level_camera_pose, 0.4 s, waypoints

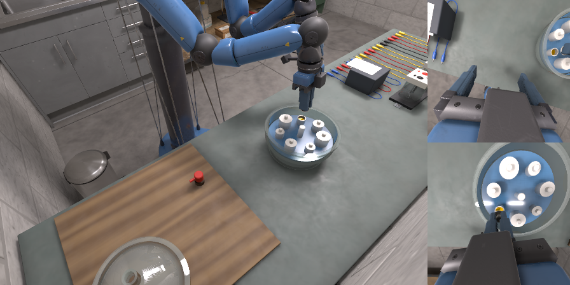R 269 523 613, 11 99 -12, -69 -1 -72, 11. L 330 480 815, 28 92 -27, -71 0 -71, 94. Base. Camera 663, -4 75 66, 100 5 0
R567631403511599488431499428011 L583620454528592473429500429094 B500500500

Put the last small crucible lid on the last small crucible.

R567631403512599488431500428007 L582620454
